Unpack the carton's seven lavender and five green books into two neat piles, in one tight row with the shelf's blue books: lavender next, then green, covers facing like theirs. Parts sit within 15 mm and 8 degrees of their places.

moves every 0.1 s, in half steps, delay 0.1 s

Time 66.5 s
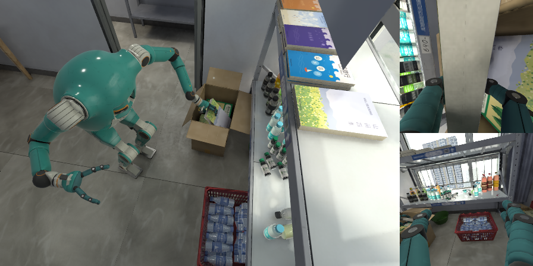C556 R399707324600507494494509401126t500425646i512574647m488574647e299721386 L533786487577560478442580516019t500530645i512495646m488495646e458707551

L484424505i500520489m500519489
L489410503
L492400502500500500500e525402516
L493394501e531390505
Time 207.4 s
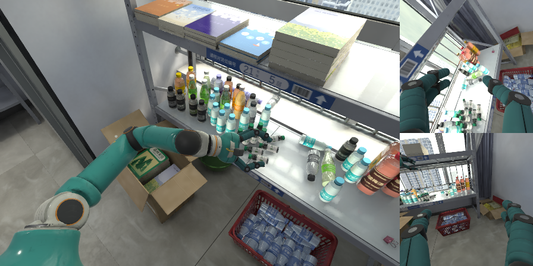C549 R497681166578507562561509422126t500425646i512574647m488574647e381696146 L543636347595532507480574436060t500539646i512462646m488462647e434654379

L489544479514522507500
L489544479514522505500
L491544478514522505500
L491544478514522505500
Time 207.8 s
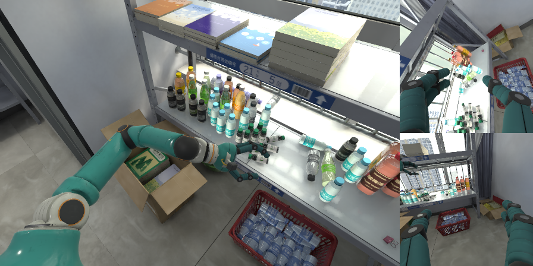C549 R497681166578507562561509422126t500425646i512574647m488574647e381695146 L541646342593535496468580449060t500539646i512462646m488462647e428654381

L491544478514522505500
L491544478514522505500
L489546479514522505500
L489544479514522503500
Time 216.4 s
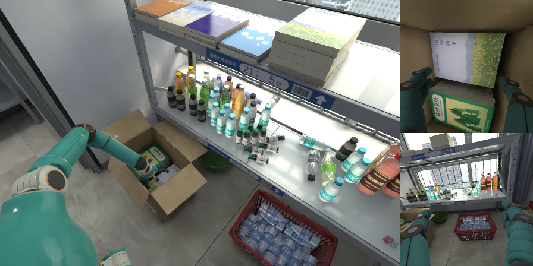C549 R509681219557507582581509442126t500425646i512574647m488574647e404695167 L430789412520596518430527434126t500572645i512429647m488429646e371671400

L500570500498500502500e533550478
L502546502
L502526502
L500514500
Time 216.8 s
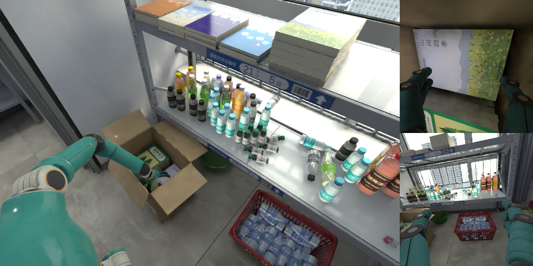C549 R509681219557507582581509442126t500425646i512574647m488574647e404695167 L430803412519597517429526434126t500572645i512429647m488429646e378683395

hold
hold
L500500500
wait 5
L500500498
hold
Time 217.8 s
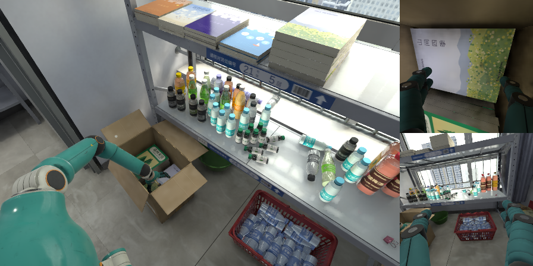C549 R509681219557507582581509442126t500425646i512574647m488574647e404695167 L430804412519597517429526434126t500572645i512429647m488429646e378684395

hold
hold
hold
Le516490507
Le526484509
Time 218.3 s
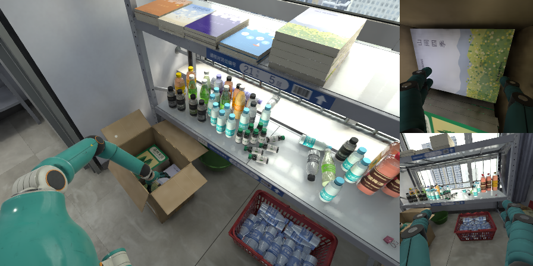C549 R509681219557507582581509442126t500425646i512574647m488574647e404695167 L430804412519597517429526434126t500572645i512429647m488429646e378684395

L502498502e524484509
Le522486507
hold
hold
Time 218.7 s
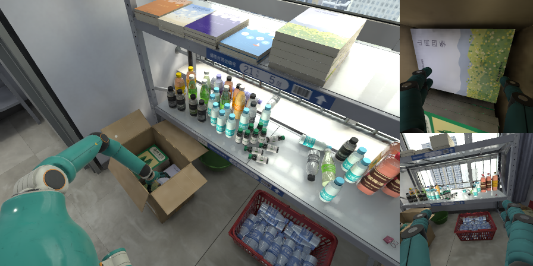C549 R509681219557507582581509442126t500425646i512574647m488574647e404695167 L430804412519597517429526434126t500572645i512429647m488429646e384681397

L498500500
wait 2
Li500488495m500489496
Li500480490m500481491
Li500480490m500480490
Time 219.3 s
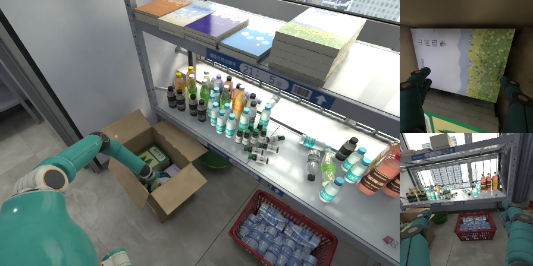C549 R509681219557507582581509442126t500425646i512574647m488574647e404695167 L430804412519597517429526434126t500572645i512419643m488420643e384680397

Li500483489m500482488
Li500487492m500487491
Li500490493m500490493
Li500493495m500494496
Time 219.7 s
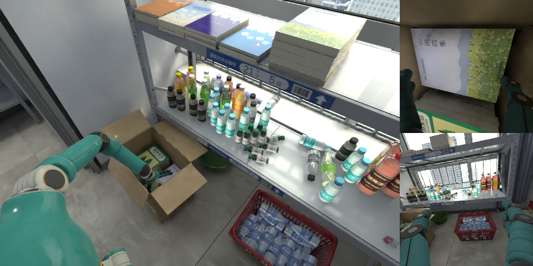C549 R509681219557507582581509442126t500425646i512574647m488574647e404695167 L430804412519597517429526434126t500572645i512401632m488402632e384680397

Lm500496497
Li500498497
hold
hold
L492514490498500504500i500496496
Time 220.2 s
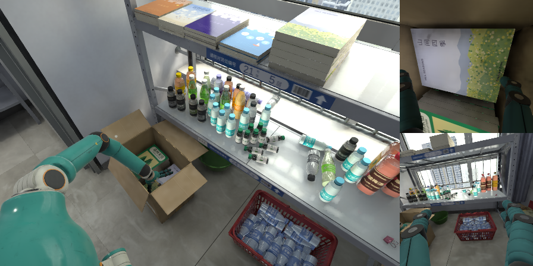C549 R509681219557507582581509442126t500425646i512574647m488574647e404695167 L430804412519597517429526434126t500572645i512399630m488397628e384680397

L483526483496500508500
L481530479494500508500
L483532479494500506500e519516489
L487544485492500506500
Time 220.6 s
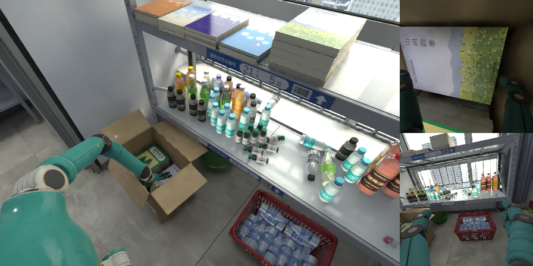C549 R509681219557507582581509442126t500425646i512574647m488574647e404695167 L427808409515598515428521434126t500572645i512398630m488397628e386683395

L492558490492500508500i500497497
L494558494494500508500e528556459
L496548496496500504500
L500530502500500500500
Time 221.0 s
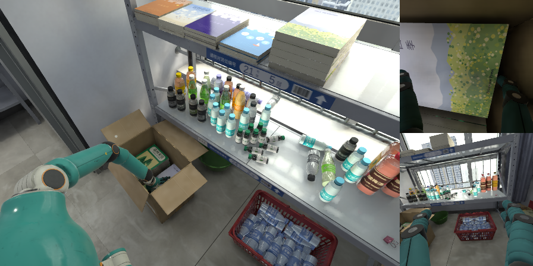C549 R509682219557507582581509442126t500425646i512574647m488574647e404695167 L426818408510599510427515433126t500567647i512398630m488397628e394691389

L508512510504500496500
L515500515508500492500
L519494521510500492500
L521494519506500494500
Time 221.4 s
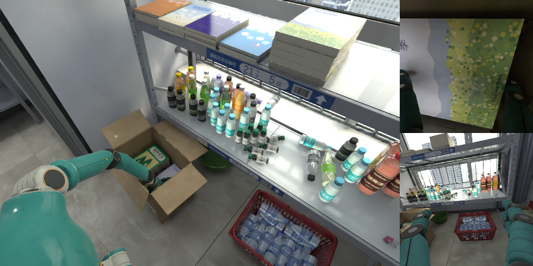C549 R509681219557507582581509443126t500425646i512574647m488574647e404695167 L428822410513598513428518433126t500574645i512398630m488397628e395695385

L519494517504500494500
L504496504500500500500
L490496491496500504500
L483500483494500506500
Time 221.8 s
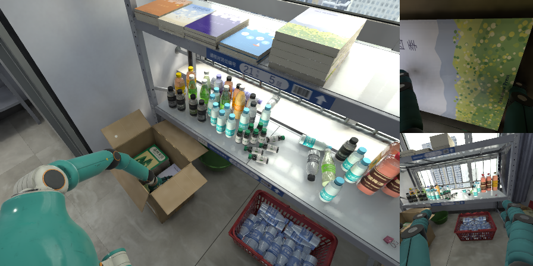C549 R509681219557507582581509443126t500425646i512574647m488574647e404695166 L429821411515598514428520433126t500579642i512398630m488397628e395696385

L481502483494500506500
L489506489496500504500
L496512496
L502510502500500500500
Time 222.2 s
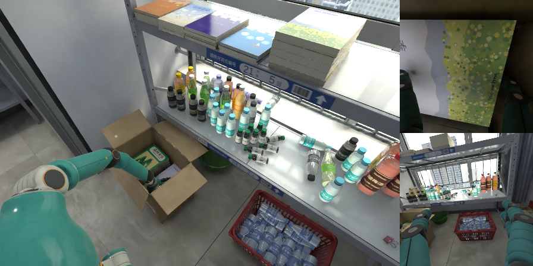C549 R509681219557507582581509442126t500425646i512574647m488574647e404695167 L427821408511599511428516433126t500571646i512398630m488397628e394695386

L508502510504500496500
L515496513506500494500e512496499
L519494517506500494500
L521492517506500494500
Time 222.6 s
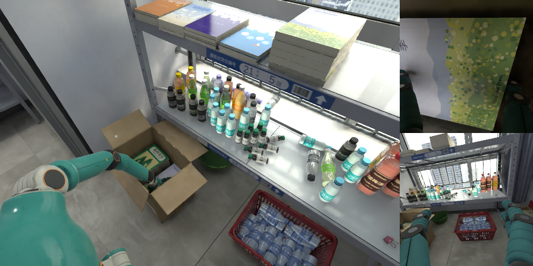C549 R509681219557507582581509443126t500425646i512574647m488574647e404695167 L428822410513598513428518433126t500573645i512398630m488397628e395696385

L523490521506500494500
L521492519
L517492515504500496500
hold
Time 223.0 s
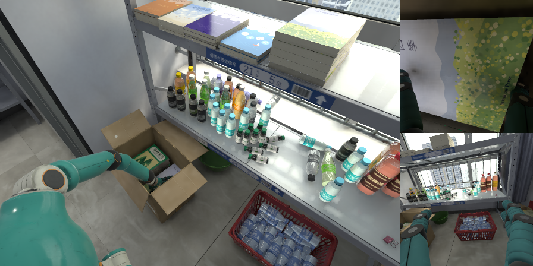C549 R509681219557507582581509443126t500425646i512574647m488574647e404695167 L430822412515598515428522434126t500583640i512398629m488397628e396696384

hold
L498480498500500500500e489476523
L481468485498500502500i500498498e468460538
L475470477496500504500
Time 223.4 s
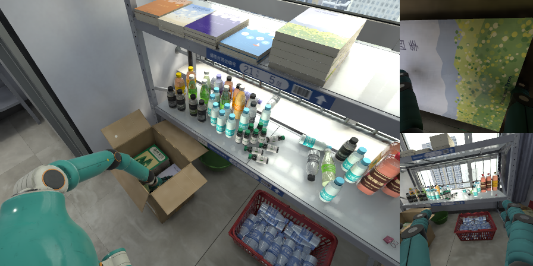C549 R509681219557507582581509442126t500425646i512574647m488574647e404695167 L430820411516598516428522434126t500581641i512398629m488397628e395694386

L481484483
hold
hold
Lt500503500i500504503m500505505
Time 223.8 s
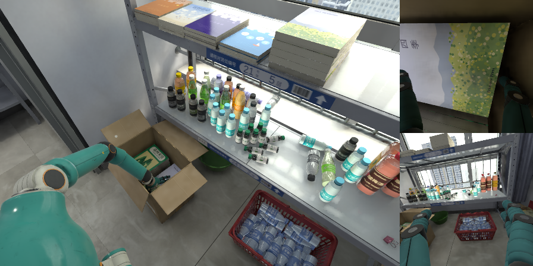C549 R509681219557507582581509442126t500425646i512574647m488574647e404695167 L426816408514598514428520434126t500570646i512398630m488397628e390690391

L498500498t500499499i500533517m500534518
Lt500499499
Lt500500499m500526511
Lt500501499i500509502m500512503
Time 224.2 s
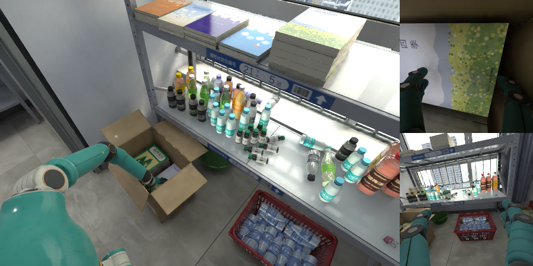C549 R509681219557507582581509442126t500425646i512574647m488574647e404695167 L426816408514598514428520434124t500567646i512426646m488426645e390690391

Lt500501499i500505500m500506501
Li500504500
Lt500500499
L500500500t500500501i500503501m500503501
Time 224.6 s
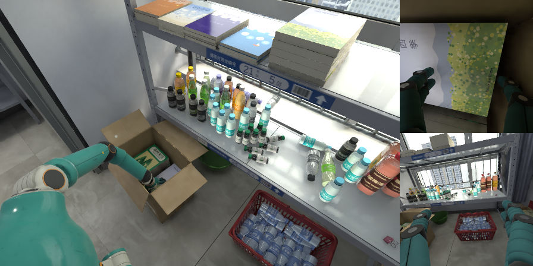C549 R509681219557507582581509442126t500425646i512574647m488574647e404695167 L426816408514598514428519434117t500568646i512434646m488434647e390690391

Lt500492502i500508502m500508502
Lt500499500i500499500m500500499
Li500498499m500498499
Lt500504498i500496499
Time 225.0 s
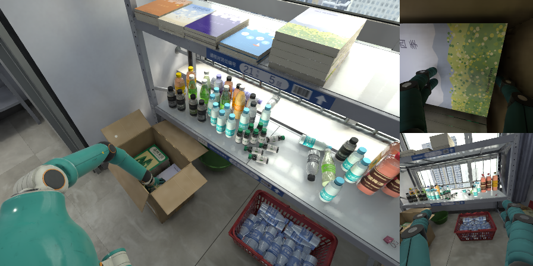C549 R509681219557507582581509442126t500425646i512574647m488574647e404695167 L426816408514598514428519433110t500564647i512437647m488437647e390690391

Lt500502499
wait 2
L504506504502500498500
L512516509504500496500
L519514517506500492500
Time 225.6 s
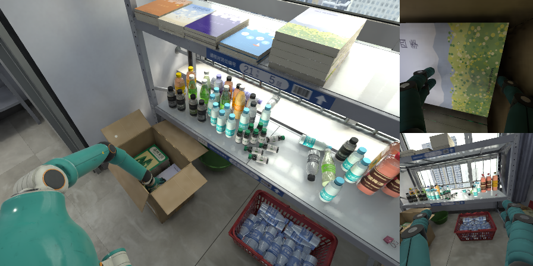C549 R509681219557507582581509442126t500425646i512574647m488574647e404695167 L426817408514598514428520434115t500567646i512434647m488435646e390690390

L523504521509500490500
L521498521510500492500
L515498515t500490503
L513498511t500485505
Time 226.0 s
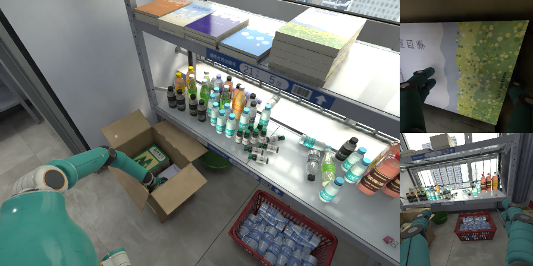C549 R509681219557507582581509443126t500425646i512574647m488574647e404695167 L429818411519596519429526434126t500579641i512434647m488435646e390693388

L511496511t500482506
L510494509t500480507
Lt500477507
Lt500476506
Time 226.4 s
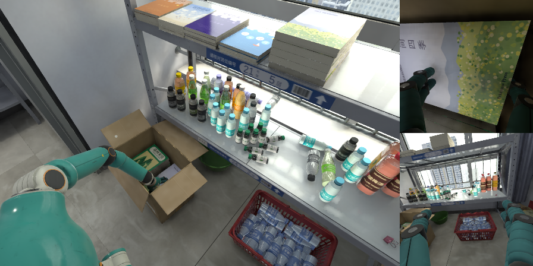C549 R509681219557507582581509443126t500425646i512574647m488574647e404695167 L429818411519596519429526434126t500578642i512434647m488435646e389693388

Lt500475506
L515496513t500473506
L515488513504500494500t500472506
L517476515506500492500t500471506
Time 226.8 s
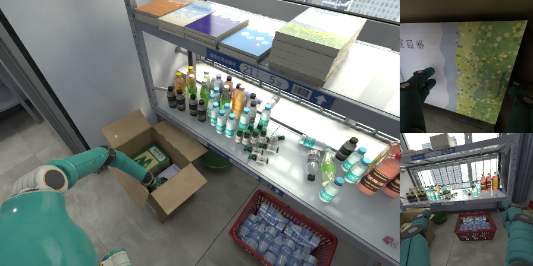C549 R509681219557507582581509442126t500425646i512574647m488574647e404695167 L429818410519596519429526434124t500575643i512434647m488435646e388693388

L517474515506500492500t500469506
Lt500465506
L515476513504500496500t500462506
L513460511506500494500t500460506
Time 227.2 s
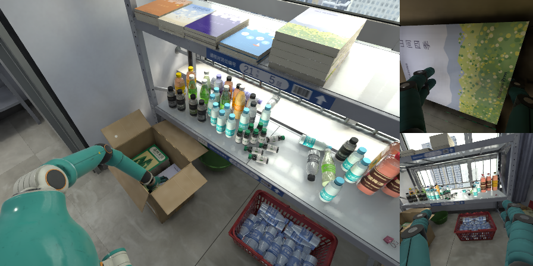C549 R509681219557507582581509442126t500425646i512574647m488574647e404695167 L429815411521596520430529435126t500578642i512434647m488435646e385692390

L515446513508500492500t500458506
L517440513508500492500t500457506
L521434517507500490500t500457505
L527428525509500488500t500460503
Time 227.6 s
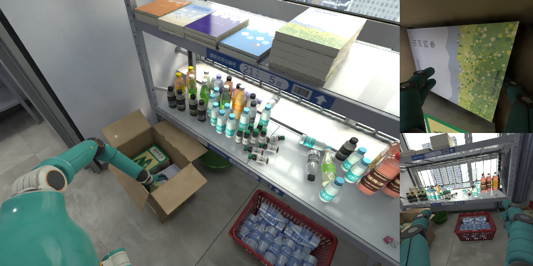C549 R509681219557507582581509443126t500425646i512574647m488574647e404695167 L428805410522595522430532435120t500571644i512434647m488435646e378686393

L529428527513500485500
L531428526515500483500t500461503
L533428526521502477500
L535430526525502471500
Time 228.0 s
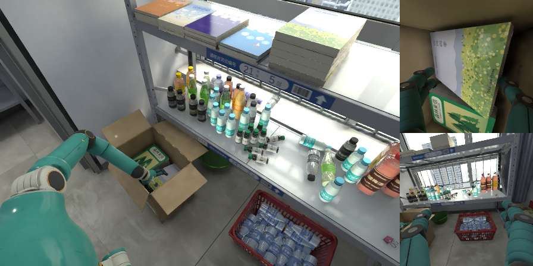C549 R509681219557507582581509443126t500425646i512574647m488574647e404695167 L429791411528592527433539437117t500569645i512434647m488434646e370678397

L533438524526500469500e456496492
L531452522526500469500t500464503
L531462520526502469500
L531464520526502469500t500466503
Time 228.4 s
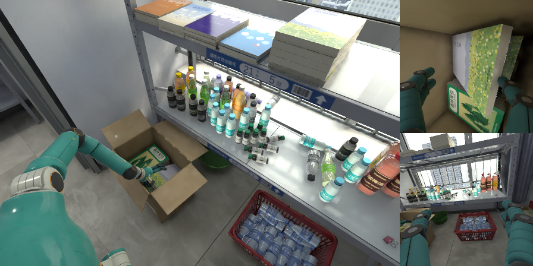C549 R509681219557507582581509443126t500425646i512574647m488574647e404695167 L430780412543581540440558445116t500567645i512434647m488434646e358674396

L533466520526500469500
L533470520527500471500t500467503
L533472522525500471500t500468503
L535474522525500471500t500470503
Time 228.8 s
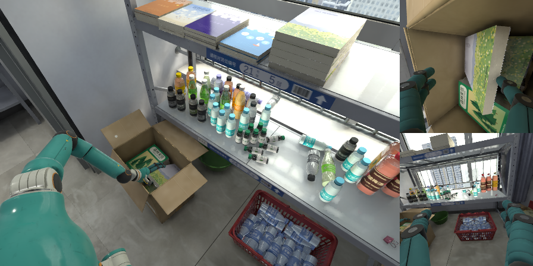C549 R509681218557507582581509443126t500425646i512574647m488574647e404695167 L430774412550572547446569452113t500564645i512434647m488434646e353675394

L535474522526500467500t500473503
L529476519530498464500t500483502
L506476500526500469500t500499501
L502474498523500475500t500506500e483528475
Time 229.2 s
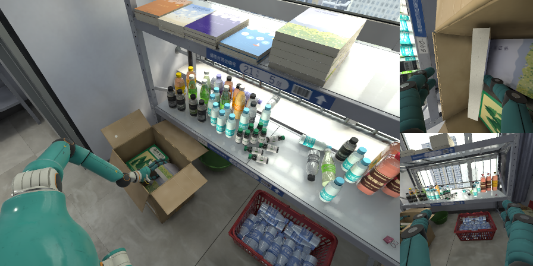C549 R509681219557507582581509442126t500425646i512574647m488574647e404695167 L435768416563550559463587466091t500542649i512434647m488434646e347684387

L502480498519500479500t500510499
L502482498517502479500t500512498
L502486498513502485500t500512498
Lt500512498
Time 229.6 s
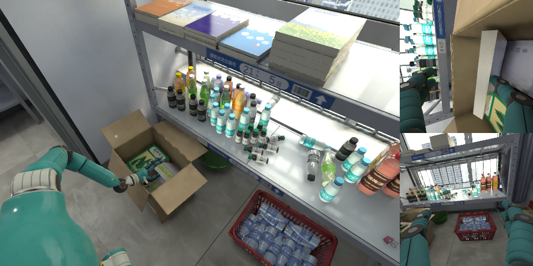C549 R509681219557507582581509442126t500425646i512574647m488574647e404695167 L435764415569535564474594476105t500556648i512434647m488434646e345687384

Lt500510498
Lt500507498
Lt500504499
hold
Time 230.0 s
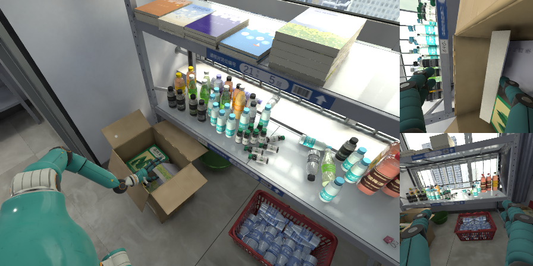C549 R509681219557507582581509442126t500425646i512574647m488574647e404695167 L435764415569533564475594478120t500571644i512434647m488434646e345688383

Lt500498501
Lt500496502
Li500501500m500501500
L502502502498500500500t500495502i500509500m500510500
L502506504494500506500i500512500m500513500
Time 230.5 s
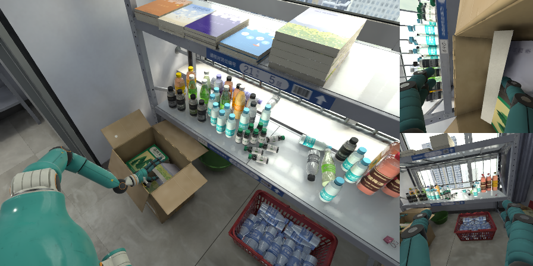C549 R509681219557507582581509442126t500425646i512574647m488574647e404695167 L435764415569534564475594477119t500573644i512437647m488437646e345688383

L504510506492500508500i500512500m500512500
L504512506493500510500t500497501i500512500m500512500
L504512506493500510500t500497501i500512500m500513500
L504510506493500510500i500512500m500513500
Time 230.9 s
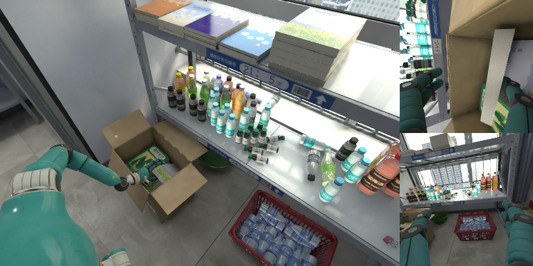C549 R509681219557507582581509442126t500425646i512574647m488574647e404695167 L435767416566543561468590471103t500573644i512452647m488453646e346686385

L504510506493498510500i500512500m500512500
L504510506491498510500i500512500m500512500
L504512506491500510500i500512500m500512500
L506510506493500510500t500493501i500503500m500502500
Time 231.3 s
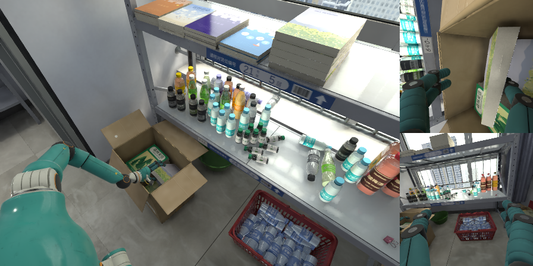C549 R509681219557507582581509442126t500425646i512574647m488574647e404695167 L436769417562553558461585464089t500573644i512466647m488468646e348684388

L504510506493500510500t500481502i500503499m500502499
L504510506491500510500t500471503i500509498m500508498
L504512506491500510500t500463500i500517495m500518495
L504512506491500510500t500468499i500516496m500517496
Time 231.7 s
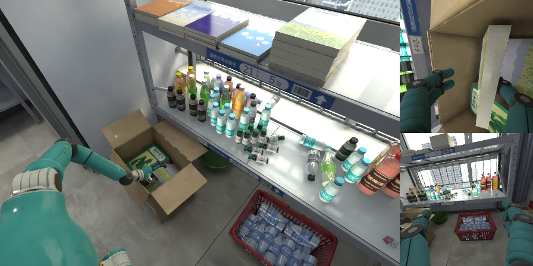C549 R509681219557507582581509442126t500425646i512574647m488574647e404695167 L437772417558560555456580459065t500555647i512472645m488473645e351683389

L504510506491500510500t500472495i500521494m500521494
L504510506491500510500t500473492i500521495m500520495
L504514508492500508500t500477492i500519496m500518496
L511520511t500498501i500480506m500480506e520508503
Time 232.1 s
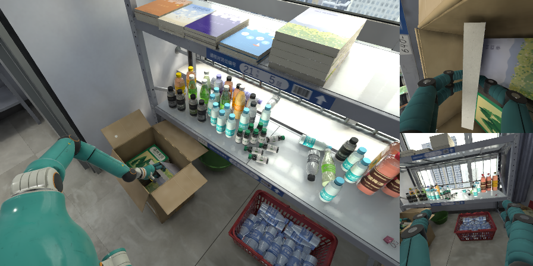C549 R509681219557507582581509442126t500425646i512574647m488574647e404695167 L437774418554568550450573454020t500528644i512491642m488492641e354680392

L517530517t500499502i500476505m500476505e524522497
L523540523t500500503i500475504m500474504e527534489
L517530515i500492501m500491501e519528489
Li500502500m500502500e508512496
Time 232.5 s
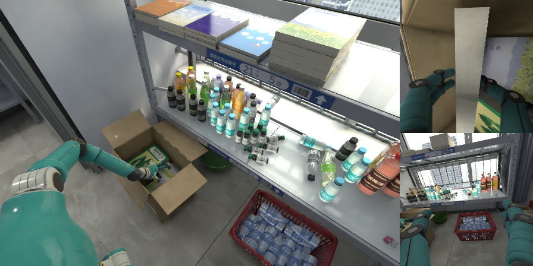C549 R509681219557507582581509442126t500425646i512574647m488574647e404695167 L441781421553569549449572453044t500530646i512469648m488468647e359684391

Li500505499m500506499
Lt500496499i500504499
Lt500495499
L506506504t500496499i500505500m500505500
L512518509i500505500m500505500
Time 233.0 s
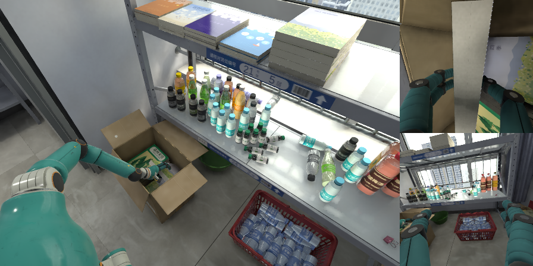C549 R509681219557507582581509442126t500425646i512574647m488574647e404695167 L441782422553569550449572453039t500530647i512473647m488473647e360686391

L513518511t500497499i500505500m500505500
Li500505500m500505500
Lt500498499i500505500m500505500
Li500505500m500505500
